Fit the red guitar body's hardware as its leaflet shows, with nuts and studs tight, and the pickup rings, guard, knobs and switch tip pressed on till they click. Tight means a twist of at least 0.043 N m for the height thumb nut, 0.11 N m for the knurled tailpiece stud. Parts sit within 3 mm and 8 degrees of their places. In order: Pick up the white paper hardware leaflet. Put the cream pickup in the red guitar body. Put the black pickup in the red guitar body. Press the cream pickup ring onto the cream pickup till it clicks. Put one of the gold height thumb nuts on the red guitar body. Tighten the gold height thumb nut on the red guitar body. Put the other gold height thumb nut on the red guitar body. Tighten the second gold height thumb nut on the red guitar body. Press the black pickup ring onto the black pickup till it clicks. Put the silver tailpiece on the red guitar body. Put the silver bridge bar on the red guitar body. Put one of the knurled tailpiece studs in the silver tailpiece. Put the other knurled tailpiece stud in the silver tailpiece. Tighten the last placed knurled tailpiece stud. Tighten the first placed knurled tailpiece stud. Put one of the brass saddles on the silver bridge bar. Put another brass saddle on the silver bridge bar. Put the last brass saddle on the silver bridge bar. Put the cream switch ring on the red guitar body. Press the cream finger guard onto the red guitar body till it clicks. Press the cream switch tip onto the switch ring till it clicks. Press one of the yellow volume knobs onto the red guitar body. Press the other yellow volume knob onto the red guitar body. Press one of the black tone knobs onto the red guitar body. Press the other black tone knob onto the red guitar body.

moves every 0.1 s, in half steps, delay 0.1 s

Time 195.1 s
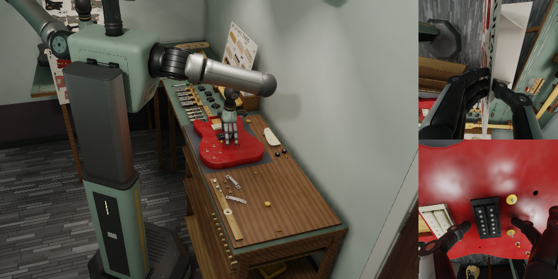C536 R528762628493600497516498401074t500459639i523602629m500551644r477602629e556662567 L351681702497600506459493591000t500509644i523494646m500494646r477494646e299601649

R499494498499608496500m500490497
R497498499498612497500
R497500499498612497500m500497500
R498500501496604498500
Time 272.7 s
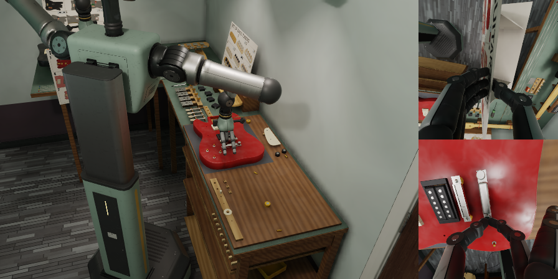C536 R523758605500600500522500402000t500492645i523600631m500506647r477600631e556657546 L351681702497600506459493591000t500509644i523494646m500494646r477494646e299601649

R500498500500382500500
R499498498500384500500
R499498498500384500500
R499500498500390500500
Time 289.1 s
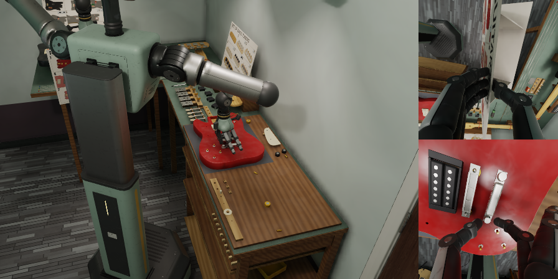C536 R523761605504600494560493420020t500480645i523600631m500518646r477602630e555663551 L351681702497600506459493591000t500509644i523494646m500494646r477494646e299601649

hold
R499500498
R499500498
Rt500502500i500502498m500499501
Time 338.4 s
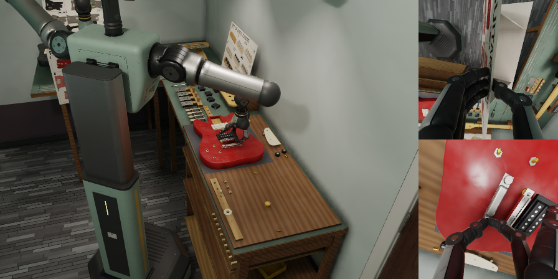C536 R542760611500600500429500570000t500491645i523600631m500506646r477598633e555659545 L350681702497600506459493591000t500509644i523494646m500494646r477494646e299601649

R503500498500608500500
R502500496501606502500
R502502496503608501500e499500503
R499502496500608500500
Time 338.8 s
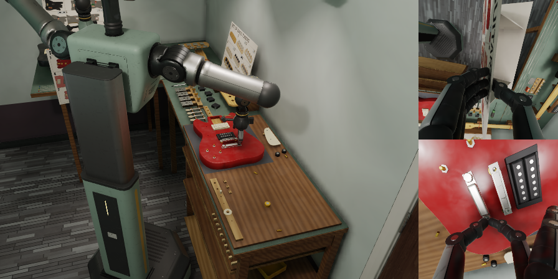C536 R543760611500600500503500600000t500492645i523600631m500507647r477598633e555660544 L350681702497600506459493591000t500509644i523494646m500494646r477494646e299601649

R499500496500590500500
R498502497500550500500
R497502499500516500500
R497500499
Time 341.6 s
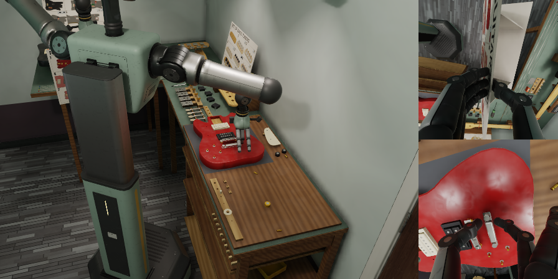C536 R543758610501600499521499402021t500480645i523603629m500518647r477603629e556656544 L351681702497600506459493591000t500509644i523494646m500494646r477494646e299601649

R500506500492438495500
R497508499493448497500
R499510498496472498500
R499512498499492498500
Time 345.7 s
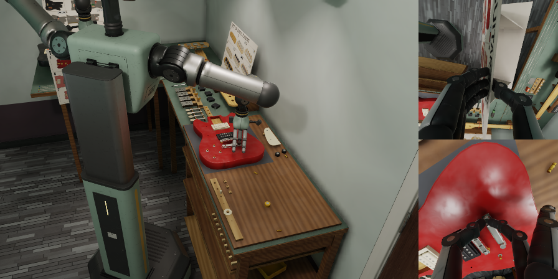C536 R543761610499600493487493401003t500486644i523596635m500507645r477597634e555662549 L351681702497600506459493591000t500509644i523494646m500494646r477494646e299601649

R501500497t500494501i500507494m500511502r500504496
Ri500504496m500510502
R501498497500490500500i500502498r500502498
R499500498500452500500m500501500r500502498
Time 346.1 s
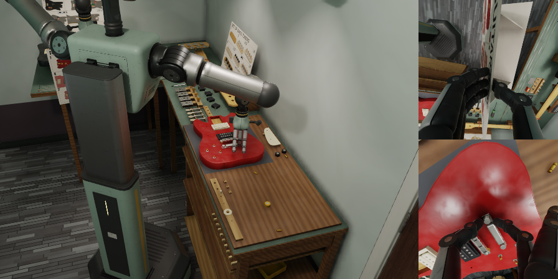C536 R543761610499600493487493401017t500482645i523602630m500516646r477600631e555662549 L351681702497600506459493591000t500509644i523494646m500494646r477494646e299601649

R500500500500416500500m500499500
R499500498500400500500
R499500498502406499500
R499498498502444499500r500503498
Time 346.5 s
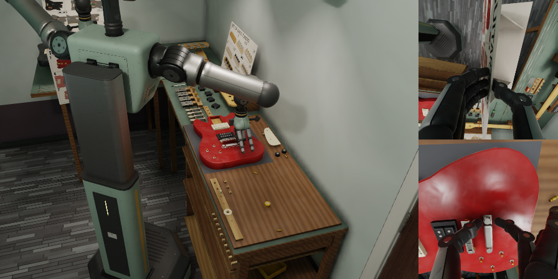C536 R543762610502600493538493408021t500480645i523602629m500519647r477598633e555662549 L351681702497600506459493591000t500509644i523494646m500494646r477494646e299601649

hold
R499500498500498500500r500504496
R499500498
Rt500502500m500498500r500502498
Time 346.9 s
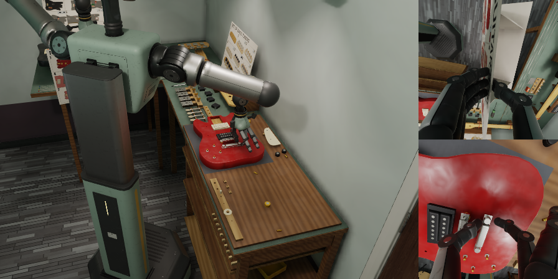C536 R543762610504600495560493420021t500480645i523602629m500518647r477601631e555661549 L351681702497600506459493591000t500509644i523494646m500494646r477494646e299601649

Rt500505500m500495500
hold
Rt500505500m500495500
Rt500499500m500495500
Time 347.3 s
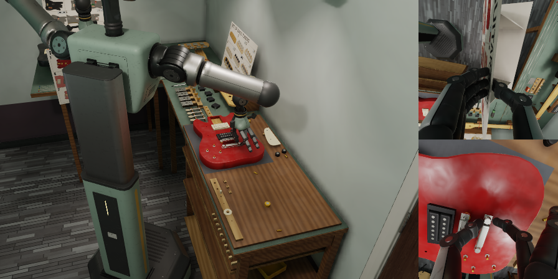C536 R543762610504600495560493420015t500483645i523602629m500515647r477603629e555661549 L351681702497600506459493591000t500509644i523494646m500494646r477494646e299601649

Rm500495500
Rt500502499m500498499
Rt500516494i500497503m500482491r500497503
Rt500526488i500494505m500468480r500494505
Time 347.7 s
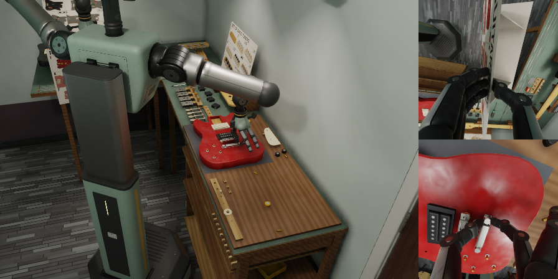C536 R543761610504600495560493420012t500482645i523602629m500512647r477603629e555661549 L351681702497600506459493591000t500509644i523494646m500494646r477494646e299601649

Rt500526487i500494505m500466478r500494505
Rt500517491i500494505m500473483r500494505
Ri500494505m500472482r500494505
R498502497500504500500t500517491i500494505m500471481r500493505
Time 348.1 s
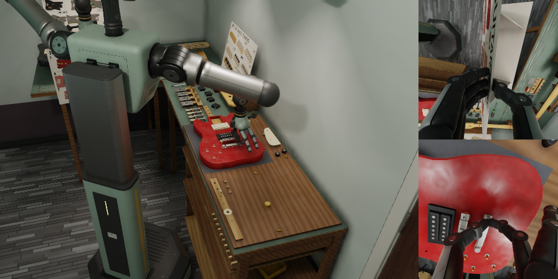C536 R543761610504600495560493420000t500492642i523597634m500507645r477597634e555661549 L351681702497600506459493591000t500509644i523494646m500494646r477494646e299601649

R498502497500524500500t500517490i500497502m500470480
R498502497500542500500t500518490i500498501m500469479
R499502498498550501500t500519489i500499501m500468478r500496502
R499502498498552501500i500496502m500467477r500495503
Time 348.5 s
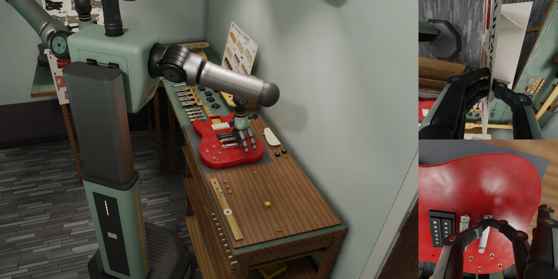C536 R543761610504600494546493411000t500492642i523591638m500507645r477590639e555661549 L351681702497600506459493591000t500509644i523494646m500494646r477494646e299601649

R499502498500552500500t500520488m500466476r500495503
R499502498500552500500i500497502m500465475r500495503
R499502498500552500500t500521487i500495503m500465474
R499502498500548500500t500522486m500464473r500497501
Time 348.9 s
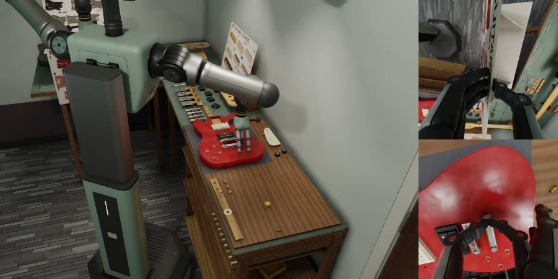C536 R543761610501600493510493401000t500492642i523587641m500507645r477584642e555662549 L351681702497600506459493591000t500509644i523494646m500494646r477494646e299601649

R499502498500530500500i500497501r500498501
Ri500498501r500498501
Ri500498501r500497501
Ri500496502
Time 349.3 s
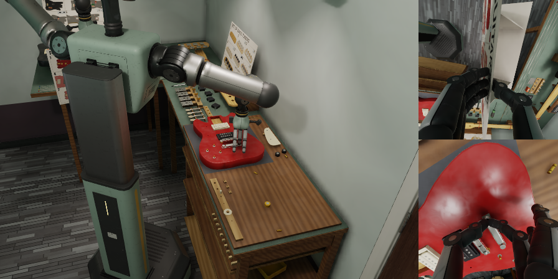C536 R543761610499600493488493401000t500492642i523583643m500507645r477581644e555662549 L351681702497600506459493591000t500509644i523494646m500494646r477494646e299601649

R499498498500500500500
hold
hold
hold
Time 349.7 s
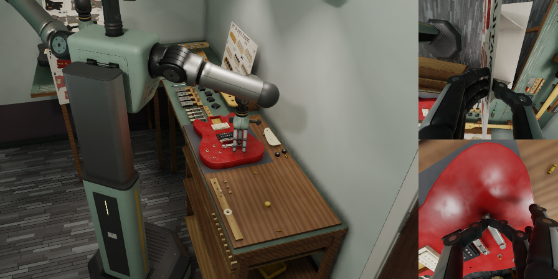C536 R543761610499600493489492401000t500492642i523579645m500507645r477578645e555662549 L351681702497600506459493591000t500509644i523494646m500494646r477494646e299601649

Rt500522487i500499500
Rt500516491i500504497m500472481r500505498
Rt500502499i500514492m500492495r500514492
Rt500490502i500518489m500509501r500518489
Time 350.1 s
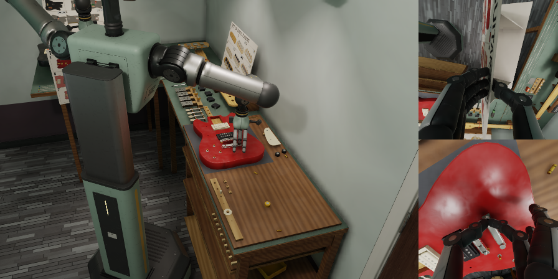C536 R543761610499600493489493401000t500492642i523581644m500507645r477581644e555662549 L351681702497600506459493591000t500509644i523494646m500494646r477494646e299601649

Rt500488503m500512502
Rt500486503i500511491m500513503r500511492
R501500497i500508494m500507502r500508494
R501500497t500497501m500502501
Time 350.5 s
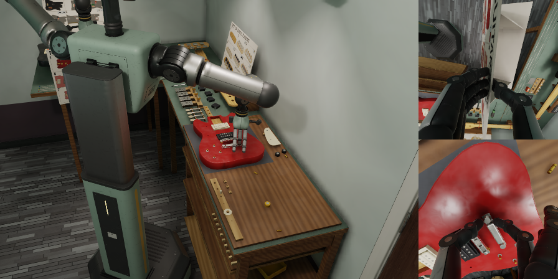C536 R543761610499600493488493401020t500481645i523599632m500518646r477599632e555662549 L351681702497600506459493591000t500509644i523494646m500494646r477494646e299601649

hold
R499494498t500501500
R499488498502502499500
R501470497
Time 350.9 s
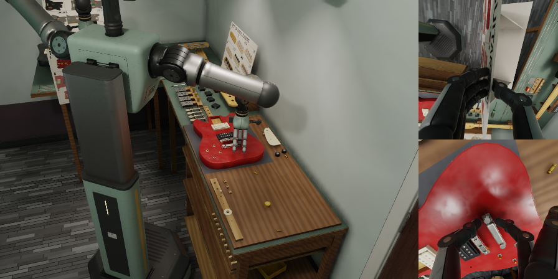C536 R543760610499600493488493401022t500479645i523603629m500519647r477603629e555662549 L351681702497600506459493591000t500509644i523494646m500494646r477494646e299601649

R499456496e508468497
R499466496
R499484498
hold
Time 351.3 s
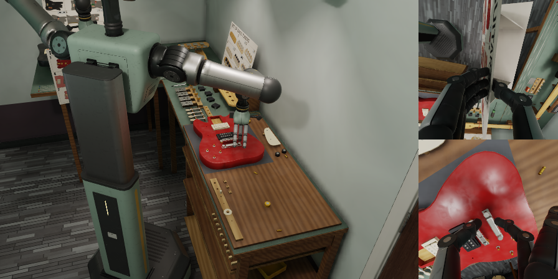C536 R543754610500600493487493401022t500479645i523603629m500519647r477603629e556657548 L351681702497600506459493591000t500509644i523494646m500494646r477494646e299601649

hold
hold
hold
Rt500499501m500502501
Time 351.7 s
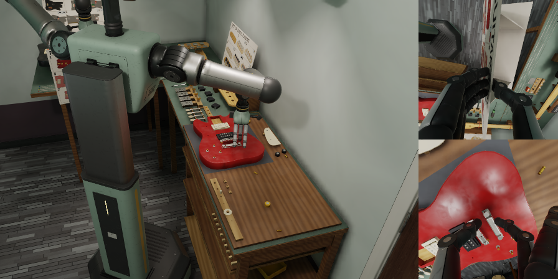C536 R543754610500600493487493401022t500479645i523603629m500519647r477603629e556657548 L351681702497600506459493591000t500509644i523494646m500494646r477494646e299601649

Rt500486504m500514503
Rt500470505m500533504
Rt500455501m500546500
Rt500459497m500541496
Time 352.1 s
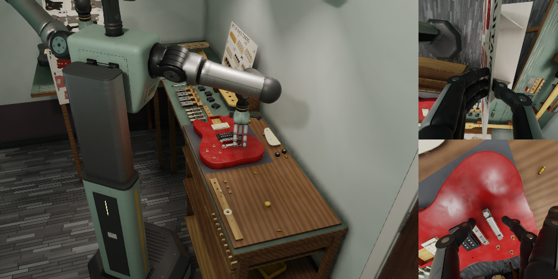C536 R543754610500600493487493401062t500461650i523603629m500541652r477603629e556657548 L351681702497600506459493591000t500509644i523494646m500494646r477494646e299601649

hold
Rt500484495
Rt500492497
Rt500495498
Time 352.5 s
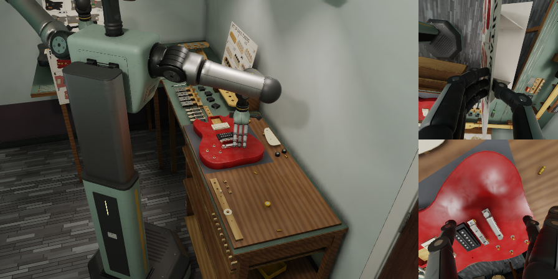C536 R543754610500600493487493401126t500428646i523603629m500573647r477603629e556657548 L351681702497600506459493591000t500509644i523494646m500494646r477494646e299601649

R501494494t500501499m500497500
R505486485t500505500m500494500
R510484475500504500500t500508500m500491500
R512494463501516502500t500510499m500490499
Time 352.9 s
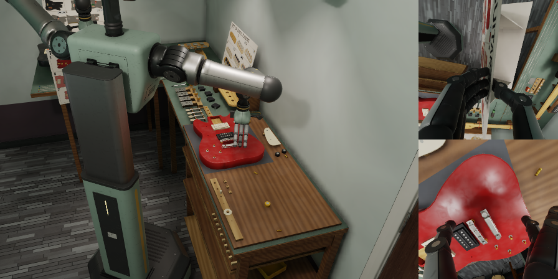C536 R544752608500600493487493401122t500430645i523603629m500569647r477603629e556655547 L351681702497600506459493591000t500509644i523494646m500494646r477494646e299601649

R515504454503522501500t500510499m500490499
R517510449503522501500t500508500m500490500
R518512450503522501500t500506500m500490500 Lt500478487i500513493m500513493r500515492
R518512450503522501500t500506500m500489500
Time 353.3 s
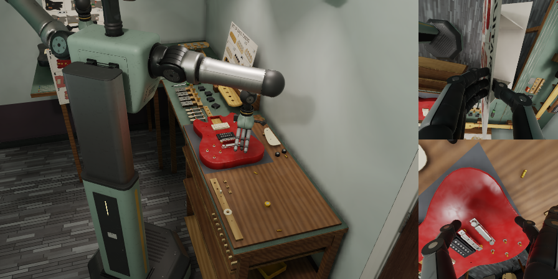C536 R547753600499600494474494404100t500440645i523603629m500557647r477603629e556646540 L351681702497600506459493591000t500509644i523494646m500494646r477494646e299601649

R516512451502520499500t500507500m500489499
R517512453502518499500t500508500m500489494
R517512453503518501500t500508500m500489490
R518512450502520499500t500508499m500489486
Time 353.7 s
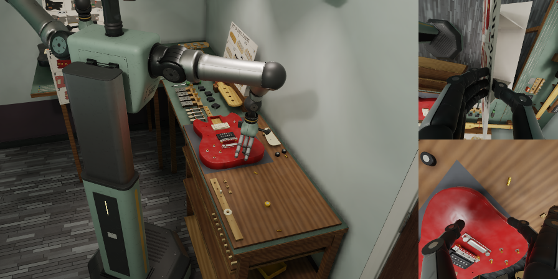C536 R552756589498600496458496409076t500447645i523603629m500541643r477603629e555637535 L351681702497600506459493591000t500509644i523494646m500494646r477494645e299601649

R518512450502520499500t500509496m500490490
R516512451502520499500t500509492m500490494
R518514450502522499500t500509490m500490498
R517516453502524499500t500509487m500490499
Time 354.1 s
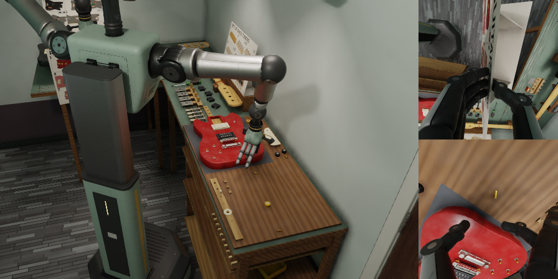C536 R556759578499600498444497417052t500458640i523603629m500528631r477603629e554629533 L351681702497600506459493591000t500509644i523494646m500494646r477494645e299601649

R513522458503522501500t500509490m500495500
R512530463t500509494m500495500
R509534473502504499500t500507498
R503534486t500506500m500497500
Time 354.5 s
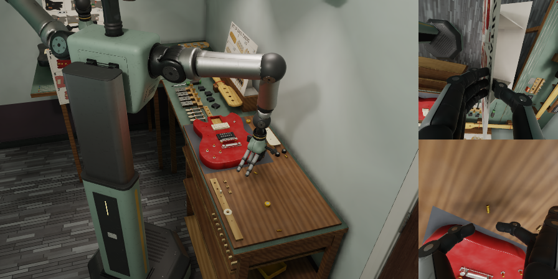C536 R559765570499600499435498424032t500470628i523603629m500520631r477603629e553628532 L351681702497600506459493591000t500509644i523494646m500494646r477494645e299601649

R499526498t500506501
Rt500506501
hold
Rt500505500
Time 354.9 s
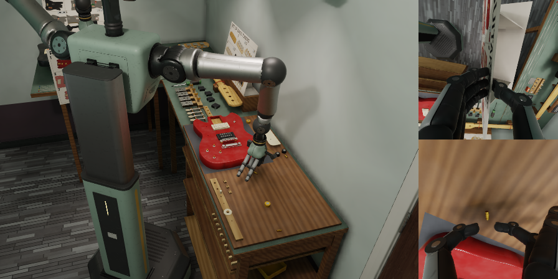C536 R559770569499600499434499425024t500476629i523603629m500518631r477603629e554632533 L351681702497600506459493591000t500509644i523494646m500494646r477494645e299601649

Rt500501499m500497499
Rt500504497i500498502m500491496r500498502
R501500497t500502500i500500499m500501500r500500499
R502512496m500503501
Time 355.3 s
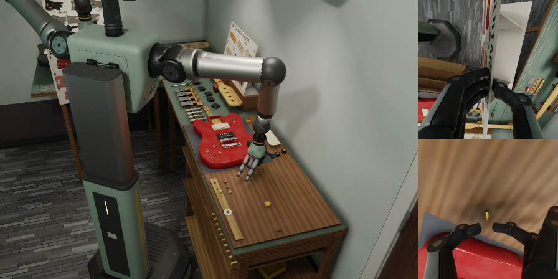C536 R559769569499600499434499425015t500480628i523602630m500513629r477602630e554631533 L351681702497600506459493591000t500509644i523494646m500494646r477494645e299601649

R502524496i500502498r500502498
R502530496i500502498r500502498
R501528497
R499524498i500504496r500504496
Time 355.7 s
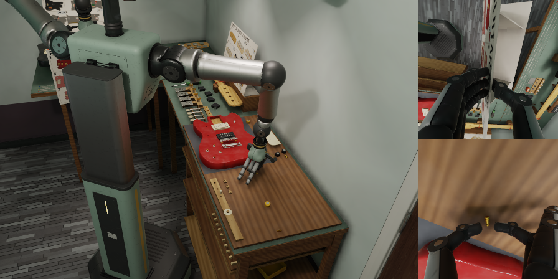C536 R560774569499600499435499424019t500481629i523600632m500517630r477600632e554635533 L351681702497600506459493591000t500509644i523494646m500494646r477494645e299601649

R499518498i500504496r500504496
R499510498
hold
Ri500506495
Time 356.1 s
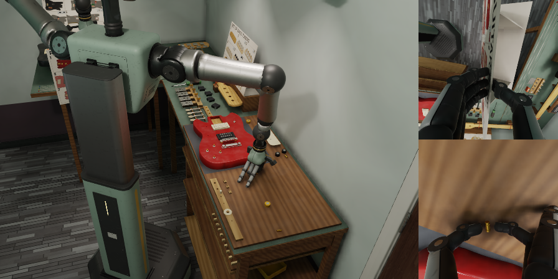C536 R560778569499600499434499424018t500481629i523599632m500517630r477599632e555639534 L351681702497600506459493591000t500509644i523494646m500494646r477494645e299601649

Ri500506494r500506495
Rt500501500i500503497m500499500r500504497
Rt500504500m500496500
hold
Rm500495500
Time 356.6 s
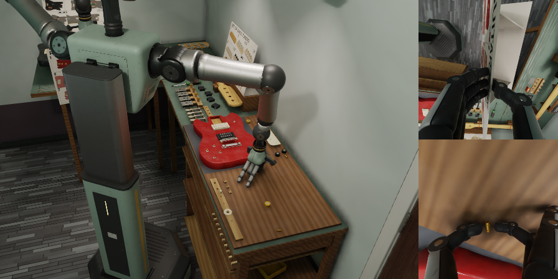C536 R560778569499600499434499424017t500482628i523600631m500516630r477602629e555639534 L351681702497600506459493591000t500509644i523494646m500494646r477494645e299601649

Rt500504500m500495500
Rt500503501
Rt500503500m500495500
Rt500504500m500495500
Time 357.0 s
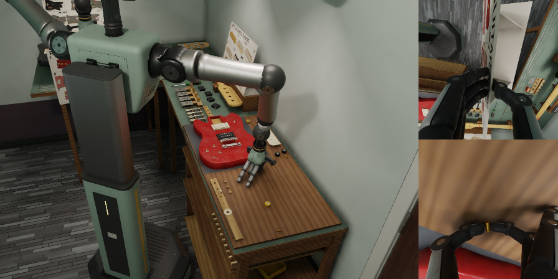C536 R560778569499600499434499424008t500485629i523600632m500511630r477603629e555639534 L351681702497600506459493591000t500509644i523494646m500494646r477494645e299601649

Rt500504500m500495500
Rt500499500m500499500
Rt500501499i500501499m500497498r500497502
Rt500502498i500498502m500496497r500494505
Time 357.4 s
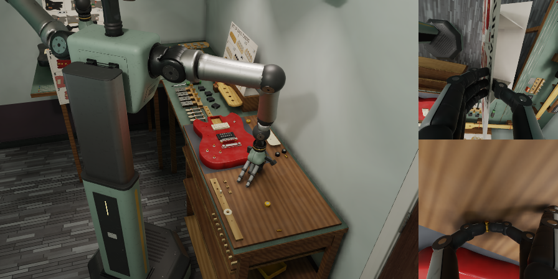C536 R560778569499600499434499424003t500487629i523600632m500508631r477603629e555639534 L351681702497600506459493591000t500509644i523494646m500494646r477494645e299601649

Rt500503498i500496504m500495497r500494505
Rt500503499i500494504r500494505
Ri500494505m500496498r500494505
R500498500i500494505r500494505
